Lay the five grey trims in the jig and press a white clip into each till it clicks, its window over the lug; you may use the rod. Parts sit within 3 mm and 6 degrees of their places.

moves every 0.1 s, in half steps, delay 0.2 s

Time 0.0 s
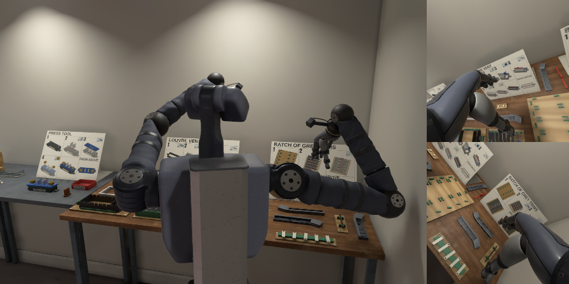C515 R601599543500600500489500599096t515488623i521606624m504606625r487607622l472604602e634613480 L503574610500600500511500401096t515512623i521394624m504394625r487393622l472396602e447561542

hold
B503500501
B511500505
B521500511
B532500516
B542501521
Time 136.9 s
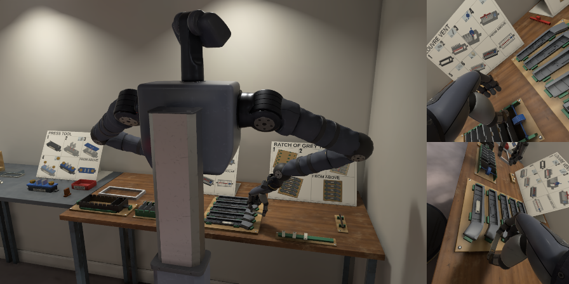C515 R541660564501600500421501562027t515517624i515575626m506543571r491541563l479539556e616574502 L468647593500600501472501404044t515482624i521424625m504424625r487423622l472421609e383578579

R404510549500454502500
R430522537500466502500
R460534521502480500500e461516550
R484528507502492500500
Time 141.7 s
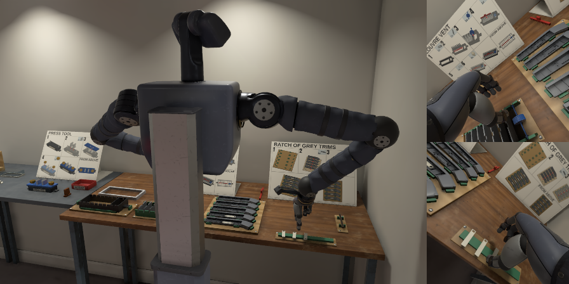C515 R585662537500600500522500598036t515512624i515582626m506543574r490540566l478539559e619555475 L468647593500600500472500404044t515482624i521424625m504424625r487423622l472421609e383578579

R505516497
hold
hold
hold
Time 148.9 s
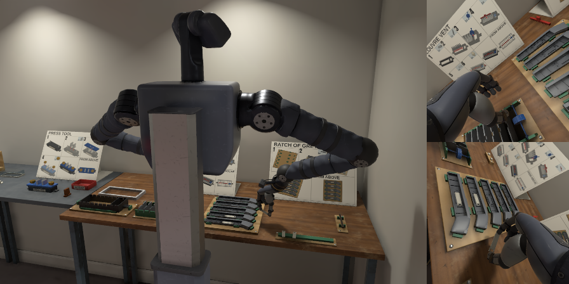C515 R547660569500600500439500579027t515518624i515577625m506543571r491541563l479539557e614577500 L468647593500600501472501404044t515482624i521424625m504424625r487423622l472421609e383578579

R408500577500434502500
R413506574500438500500
R423514566500446500500
R445526542500462500500
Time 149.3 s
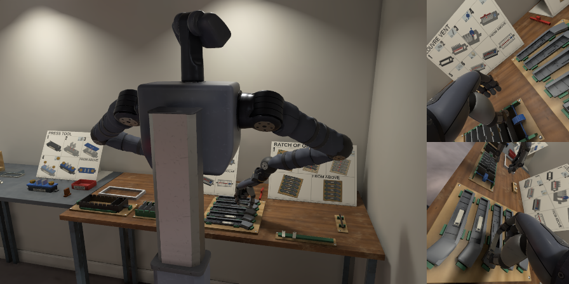C515 R528661585500600500410500543027t515518624i515577625m506543571r491541563l479539557e605580530 L468647593500600501472500404044t515482624i521424625m504424625r487423622l472421609e383578579

R470532522500480500500
R490522506501492502500
R498508500
hold
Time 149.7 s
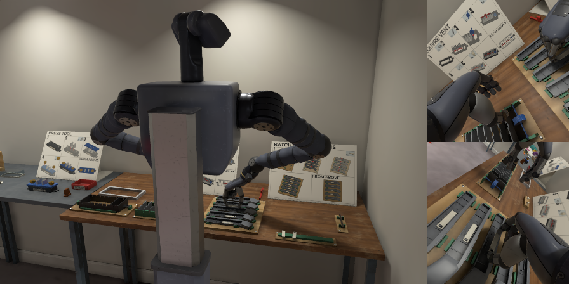C515 R520666592501600499403501525027t515518624i515577625m506543571r491541563l479539557e596583539 L468647593500600500472500404044t515482624i521424625m504424625r487423622l472421609e383578579

R500500500
hold
R500502500
R502506499500502498500
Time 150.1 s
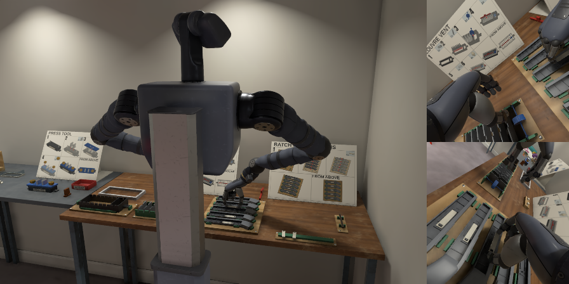C515 R520666591499600500403499525027t515518624i515577625m506543571r491541563l479539557e596584539 L468647593500600500472500404044t515482624i521424625m504424625r487423622l472421609e383578579

R502510499
R500514500
R500514500
R500510500
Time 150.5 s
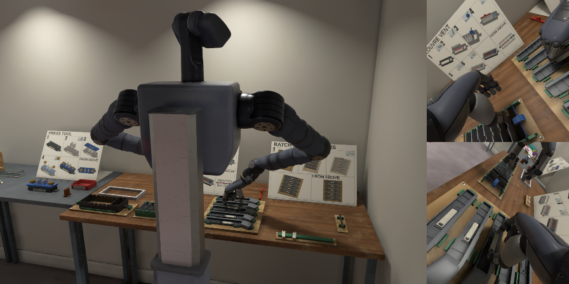C515 R520669591500600500403500526027t515518624i515577625m506543571r491541563l479539557e595585539 L468647593500600501472501404044t515482624i521424625m504424625r487423622l472421609e383578579

hold
hold
hold
Rt500502500i501498500
Rt500499500i500499500
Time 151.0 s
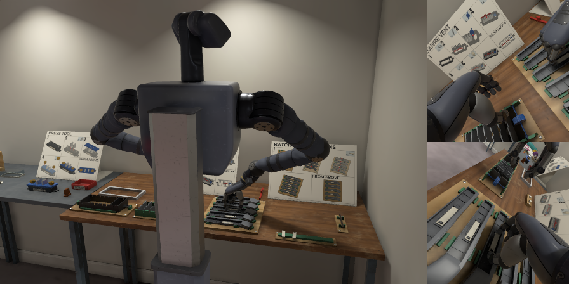C515 R520670591500600500403500526027t515518624i515577625m506543571r491541563l479539557e595586539 L468647593500600501472501404044t515482624i521424625m504424625r487423622l472421609e383578579

Rt500498500i500502500
Rt500497500i499503500
Rt500496500i500505500
hold
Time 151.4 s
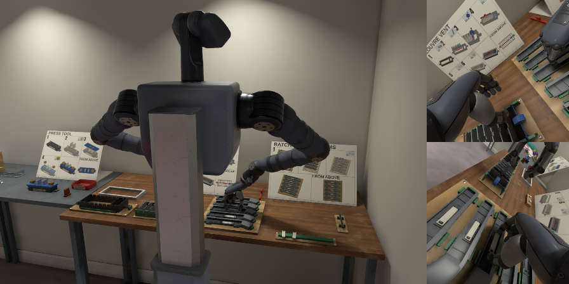C515 R520670591500600500403500526030t515516625i515578625m506543571r491541563l479539557e595586539 L468647593500600500472500404044t515482624i521424625m504424625r487423622l472421609e383578579

Rt500497500
Rm500500502r500500501l500500501
R500484498500498500500m500500503r500500502l500500502
R505456495500494500500
R526446477500480500500l500500502
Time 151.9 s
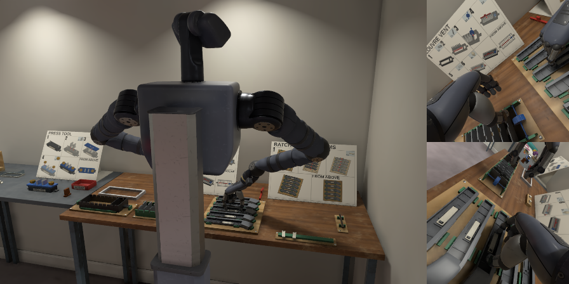C515 R520670591500600500403500526035t515512625i515582625m506543571r491541563l479539557e595586539 L468647593500600500472500404044t515482624i521424625m504424625r487423622l472421609e383578579

R555460449498458500500r500499501
R577478428498442500500
R587490420500434502500
R590498416498432501500m500500501e534476463
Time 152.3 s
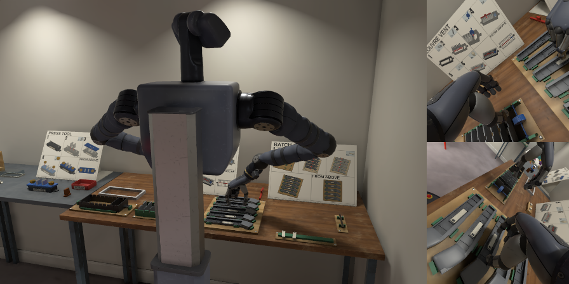C515 R526661586501600500400501510036t515512625i515582625m506543574r491541565l479539559e601581536 L468647593500600500472500404044t515482624i521424625m504424625r487423622l472421609e383578579

R590500416498430500500e528474468
R589500418498430500500e526476469
R588502416498430500500e524478469
R590502416498432500500e522478468
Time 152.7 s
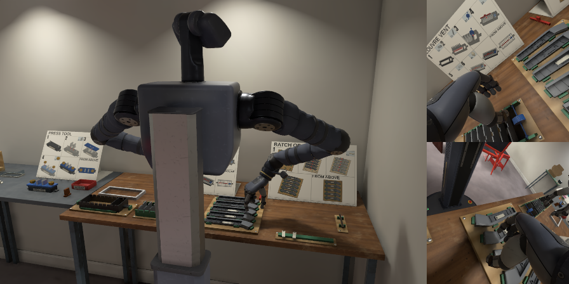C515 R547660567500600501410501456036t515512625i515582625m506543574r491540566l479539560e610574525 L468647593500600500472500404044t515482624i521424625m504424625r487423622l472421609e383578579

R590500416498432500500e520478466
R587504418498432500500e518478467
R584512421498434500500e516480469
R568524438498448500500
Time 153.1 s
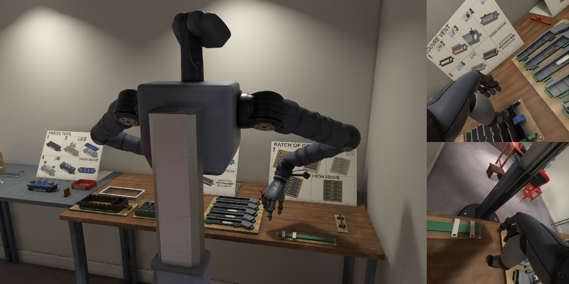C515 R563660552500600501437500422036t515512625i515582625m506543574r491540566l479539560e614570519 L468647593500600501472501404044t515482624i521424625m504424625r487423622l472421609e383578579

R542536463499468498500
R519534482499484498500
R506518493
hold
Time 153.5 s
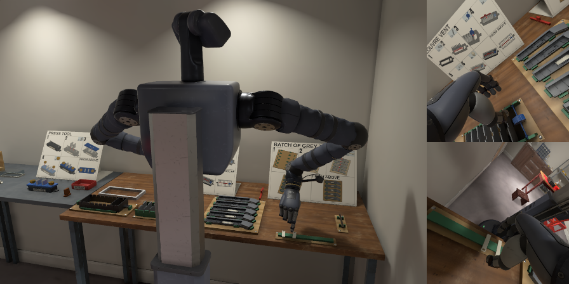C515 R578665538500600500471500404036t515512625i515582625m506543575r491540566l479539560e616569514 L468647593500600501472501404044t515482624i521424625m504424625r487423622l472421609e383578579

hold
R499512498
R499522498
R499526498
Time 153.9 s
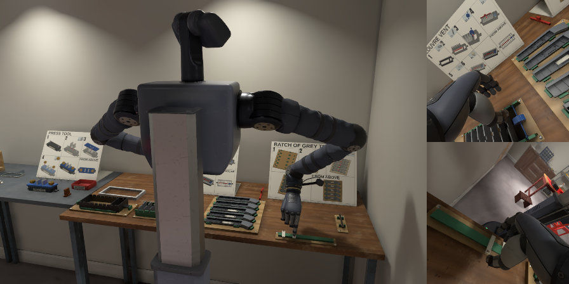C515 R578667538500600500472500404036t515512625i515582625m506543575r491540566l479539560e616569514 L468647593500600500472500404044t515482624i521424625m504424625r487423622l472421609e383578579

R498522500500502500500
R499512498
R500504500
hold
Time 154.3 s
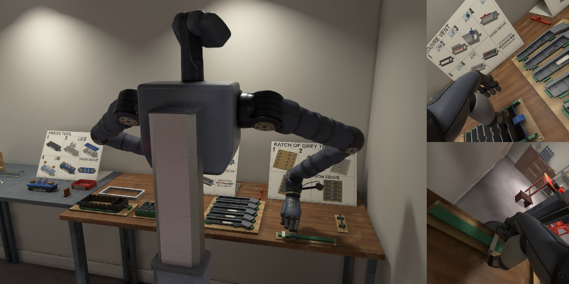C515 R578672538500600500472500404036t515512625i515582625m506543575r491540566l479539560e614572515 L468647593500600500472500404044t515482624i521424625m504424625r487423622l472421609e383578579

hold
Rt500504500i500496500
Ri500495500
Rt500505500i500495500
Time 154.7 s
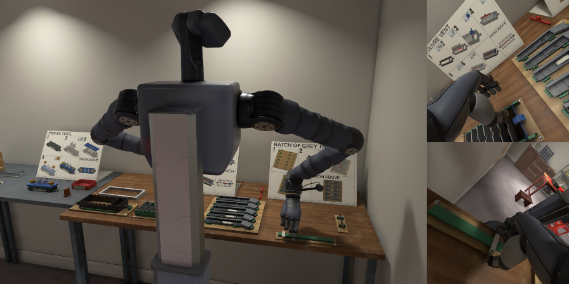C515 R578672537500600500472500404036t515512625i515582625m506543575r491540566l479539560e614572515 L468647593500600500472500404044t515482624i521424625m504424625r487423622l472421609e383578579

Rt500504500i500496500
Rt500501500i500498500
Rt500502500i500497500m500500498r499500499l500500499
Rt500503500m500500497r499500498l500500498
Ri500497500
Ri501497500m500500498r500501498l500500498
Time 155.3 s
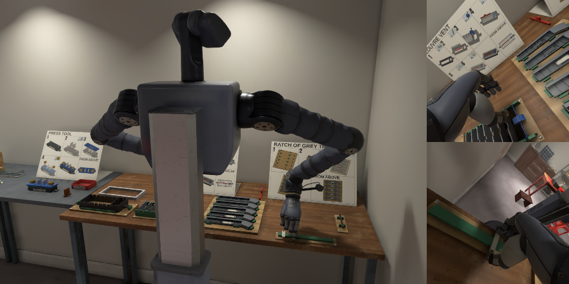C515 R578672538500600500472500404029t515516625i515576625m506543574r490540566l479539560e614572515 L468647593500600500472500404044t515482624i521424625m504424625r487423622l472421609e383578579

Rt501504499
Ri500496499
hold
hold
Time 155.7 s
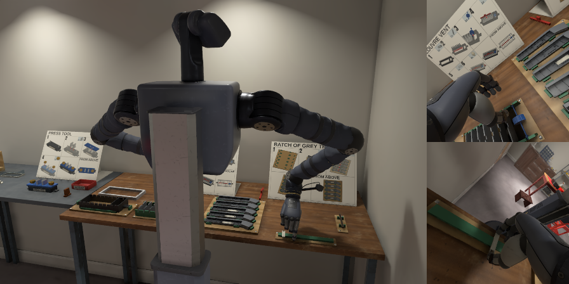C515 R578672538500600500472500404027t515517624i515576626m506543571r490541563l478539557e614572515 L468647593500600500472500404044t515482624i521424625m504424625r487423622l472421609e383578579

R500474500
R495448505500504500500
R479442528500518500500
R459454552500532500500t499503500i501497500m500500499
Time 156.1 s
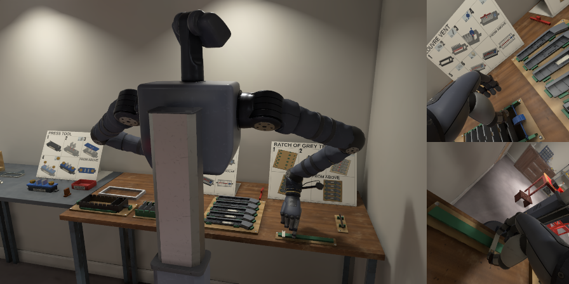C515 R577667538500600500471500404027t515517624i514575625m506543571r490541563l478539557e615569514 L468647593500600500472500404044t515482624i521424625m504424625r487423622l472421609e383578579

R441472574500546500500
R430488588500556500500e480514549
R424496595500562500500
R424500597500564500500
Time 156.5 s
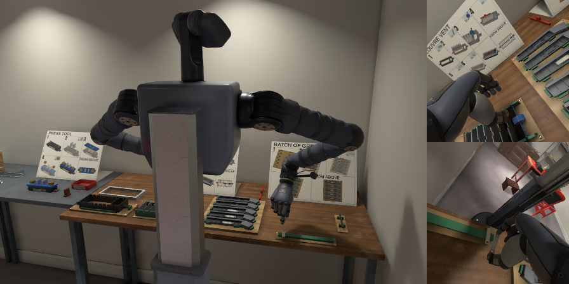C515 R566660552500600500442500418028t514516624i515576625m506543570r490541563l478539557e613570520 L468647593500600500472500404044t515482624i521424625m504424625r487423622l472421609e383578579

R422502595500564500500
R423500593502562500500
R424500595502562500500e469518542
R424502597502562500500e467514544
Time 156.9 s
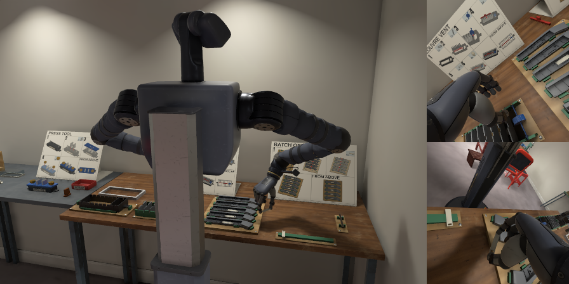C515 R551660570501600499414500448028t514516624i515576625m506543570r490541563l478539557e608574528 L468647593500600501472501404044t515482624i521424625m504424625r487423622l472421609e383578579

R424502597502562500500
R424502593502562500500
R430508586502558500500
R439516576502550499500
